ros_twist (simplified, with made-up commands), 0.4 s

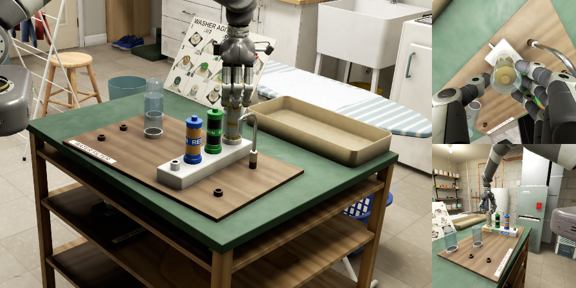R 706 189 191, 0 -2 -100, -15 -99 2, 52, tips 0 -35 176, 30 27 177, 0 40 178, -30 26 177. Base. Camera 280 -1326 754, 22 88 -41, 97 -22 5

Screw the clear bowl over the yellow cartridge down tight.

twist: {linear: {x: 0.006, y: -0.004, z: -0.001}, angular: {x: 0.00, y: -0.01, z: -2.19}}
gripper: {position: 0.037}
thumb: {thumb_x: 0.000, thumb_y: 0.000, thumb_z: 0.000}
index: {index_x: 0.000, index_y: 0.000, index_z: 0.000}
middle: {middle_x: 0.000, middle_y: 0.000, middle_z: 0.000}
ring: {ring_x: 0.000, ring_y: 0.000, ring_z: 0.000}
cmd_vel: {linear: {x: 0.000, y: 0.000}, angular: {z: 0.000}}
